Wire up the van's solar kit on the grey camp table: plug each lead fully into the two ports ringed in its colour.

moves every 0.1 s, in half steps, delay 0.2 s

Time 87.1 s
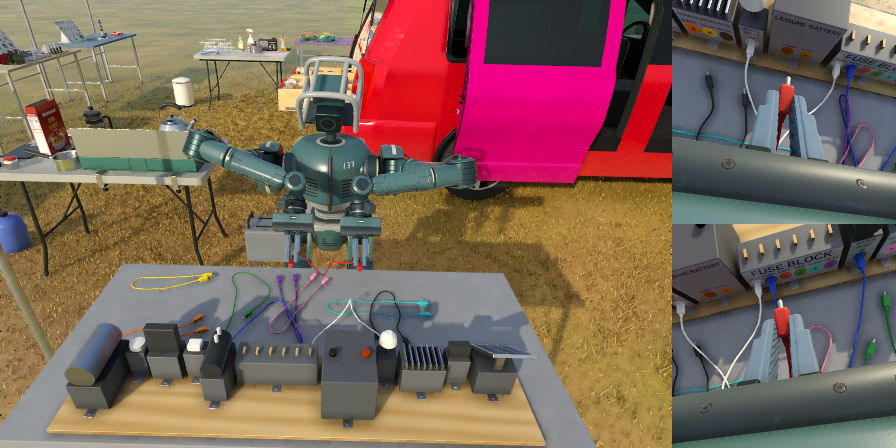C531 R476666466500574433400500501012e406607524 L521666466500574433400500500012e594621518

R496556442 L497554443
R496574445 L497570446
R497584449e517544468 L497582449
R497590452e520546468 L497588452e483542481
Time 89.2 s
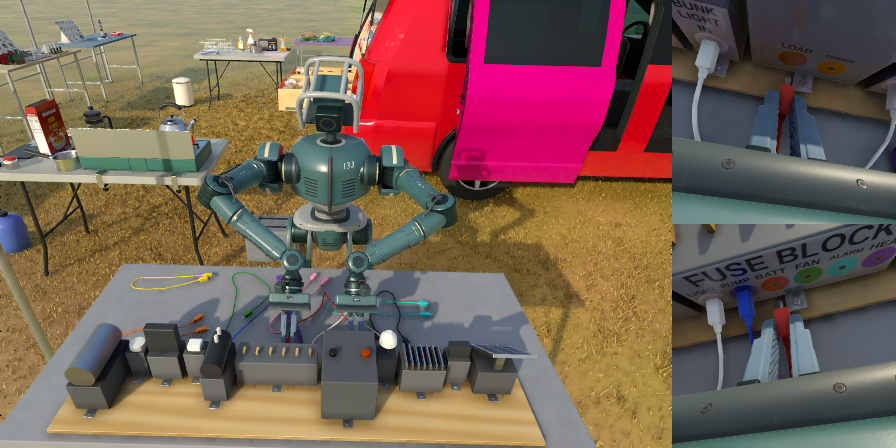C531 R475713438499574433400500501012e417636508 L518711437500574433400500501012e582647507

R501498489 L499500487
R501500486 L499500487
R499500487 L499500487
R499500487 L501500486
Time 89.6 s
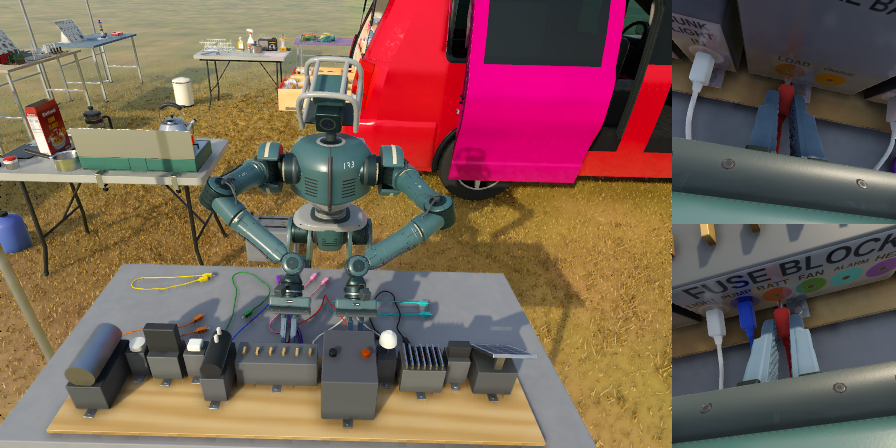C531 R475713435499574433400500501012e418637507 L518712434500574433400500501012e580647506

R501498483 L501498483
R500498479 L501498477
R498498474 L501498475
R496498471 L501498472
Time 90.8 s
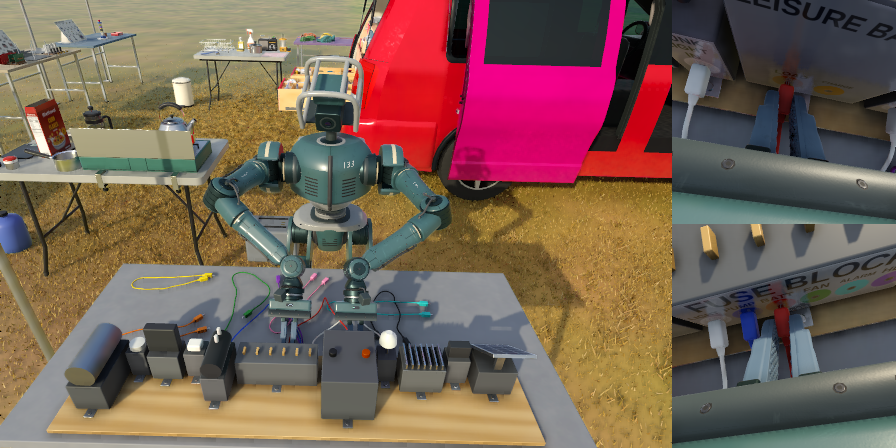C531 R475713433498576435400499501012e421638506 L518712431500577436400501500012e578648506

R496496463492500500500 L500494467491500502500
R498500464482500500500 L500498465483500502500
R496504463476500500500 L501502462477500502500
R496502460
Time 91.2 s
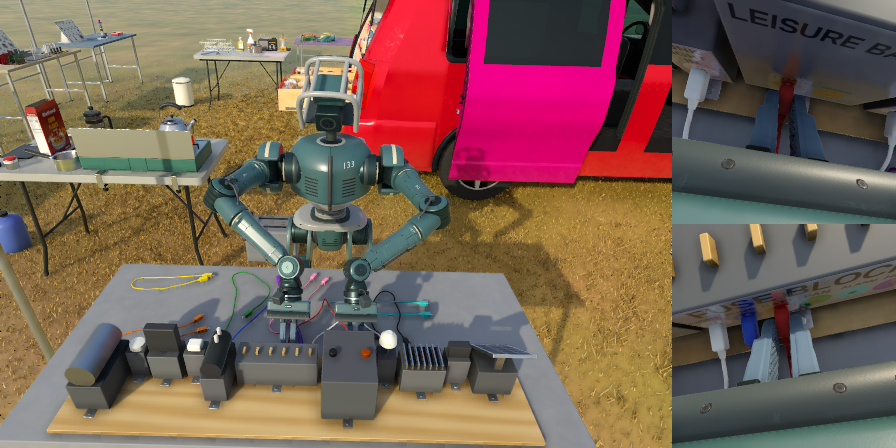C531 R475713432500580439400500501012e421638506 L518712430500579439400500500012e577648505

R498498459496500498500 L501496459493502501500
R498496459499500499500 L501494459496500501500
R498496459496500498500 L501494459494500503500
hold
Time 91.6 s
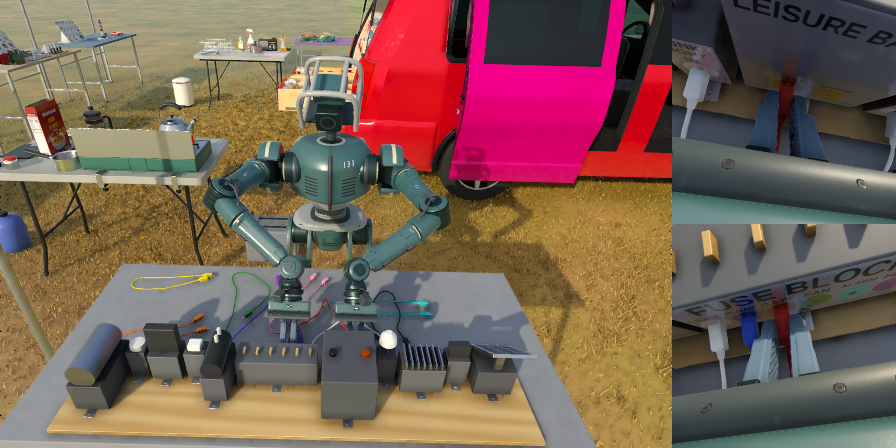C531 R475713432499577436400499500012e421639506 L518712430500577436400500501012e577649505

hold
R497498479 L501496480
R497500497 L500498497
R497500500 L501498501
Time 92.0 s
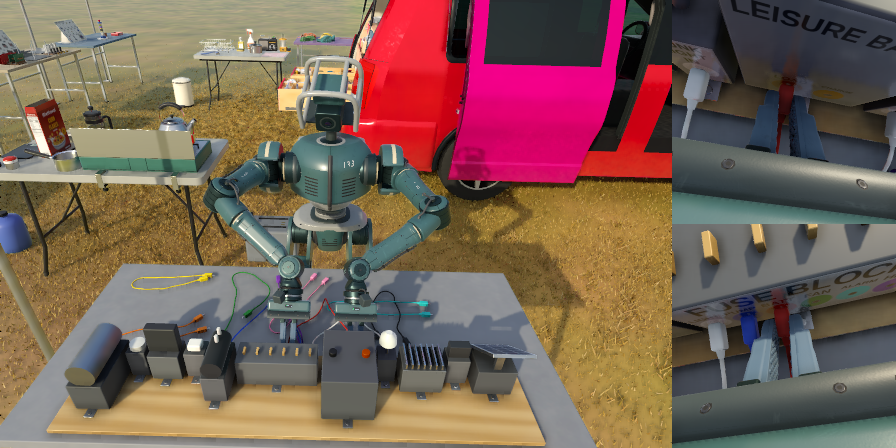C531 R475713432500578437400499500012e421639506 L518712430500577437400500500012e577648505

hold
hold
R499498499497502500510 L501498499497500500510
R499498499497502500508 L501498499499500499508
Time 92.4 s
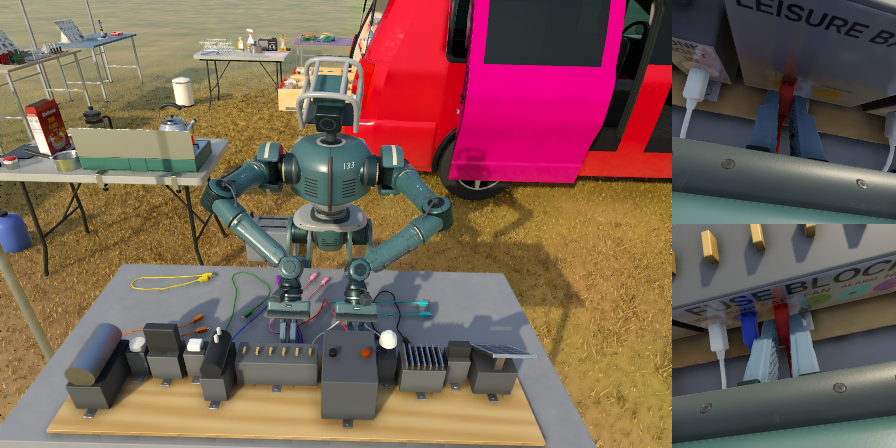C531 R475713432500576435400500500012e419638506 L518712430499576434400499500012e579648506

R500500500500500500500
L499500501
R500498503 L498498504
R499480517 L501480516
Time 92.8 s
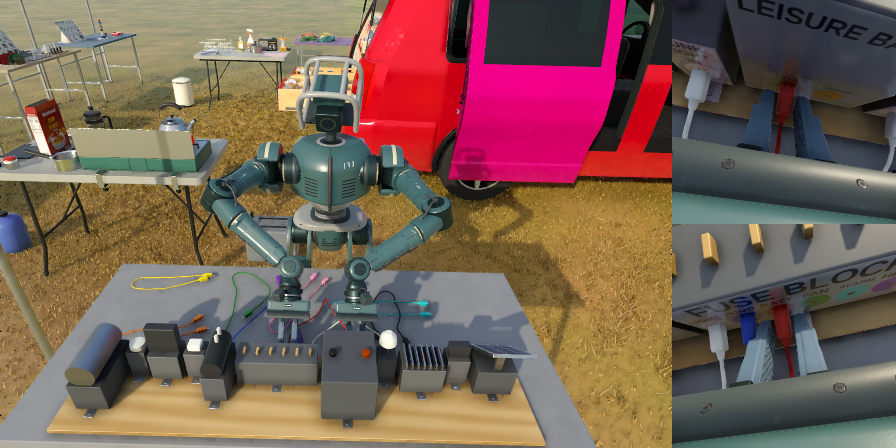C531 R475713432500575434400501501020e419638507 L518711430499575434400499500020e579648506

R503462533500498500500 L501458531
R504462543500486500500 L503448551
R505472547500474500500e461468522 L508450568e536462516
R506480548501468501500 L512454576501500499500e539462519
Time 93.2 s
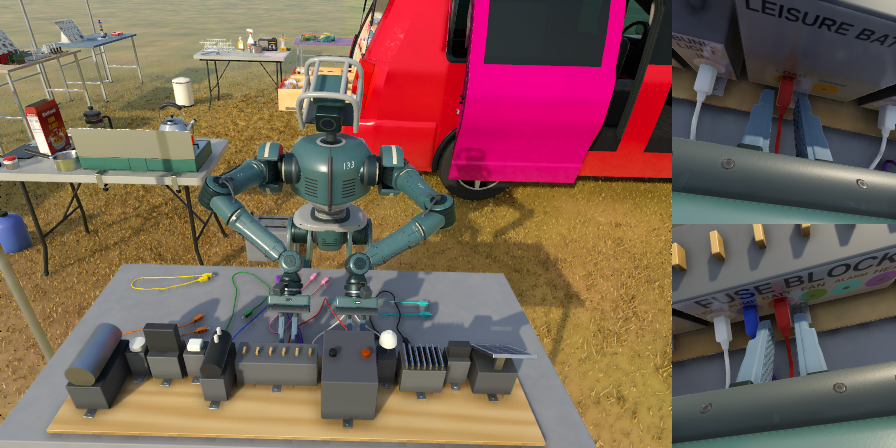C531 R475709436501575434400501500020e416636508 L518707434499575434400500501020e581646507

R509486549501466501522 L514460579501500499522e537468520
R511498542501464501500 L517476563
R511508533501466501500 L519490542501500499500
R509506519501480499500 L513498520
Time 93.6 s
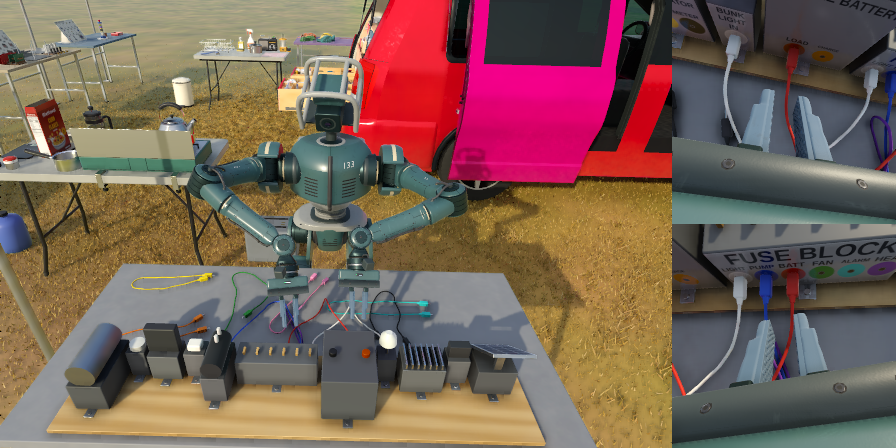C531 R477704446515576436403500477021e408630513 L521697450500575434400500501023e590638511

hold
hold
L500500500
hold
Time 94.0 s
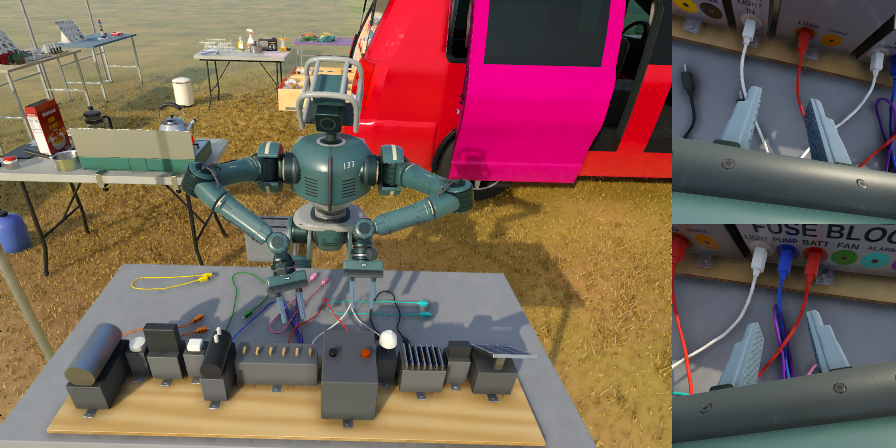C531 R478705451525576440408500462042e404630515 L523695456500575434400500501042e594637513

L500500500
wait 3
B500503500
B500508500
B500512500
B500516500
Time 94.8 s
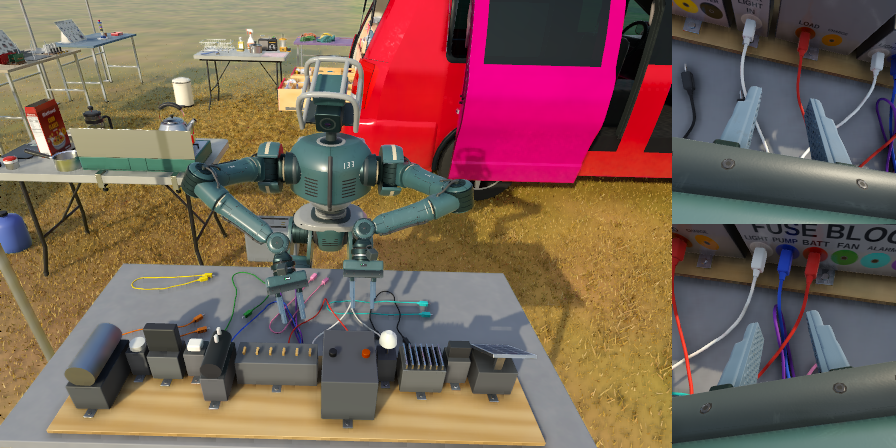C531 R478705451525576440407500462042e404630515 L524696456500576434400501501042e594637513

B500519500
B500523500
B500526500
B501528500
